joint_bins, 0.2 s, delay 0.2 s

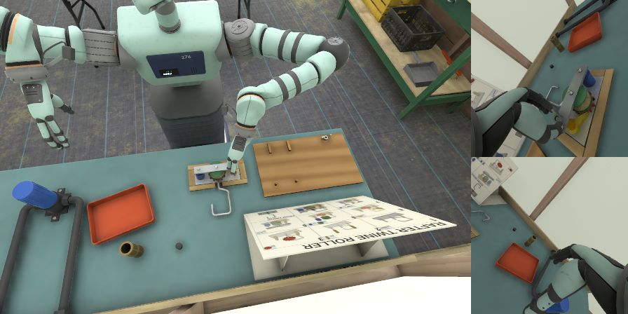R joints 142 99 -86 126 -114 101 -153, 449 -254 1096, 0 0 -100, 100 0 0, 81, tips 13 -10 103, 18 89 104, 3 90 105. L joints 101 78 -78 128 86 -68 75, 507 146 900, 1 0 -100, -89 45 -1, 28, tips 17 -25 102, 17 -61 105, 4 -69 105. Torso joints 136. Base. Camera 821 86 1545, -46 9 -88, 16 99 2

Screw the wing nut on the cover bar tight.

128 128 128 128 128 128 128 255 128 128 128 128 128 128 128 128 128 123 129 132 120 148 141 77 75 129 129 129 128 128 128 128 128 128 128 128 128 128
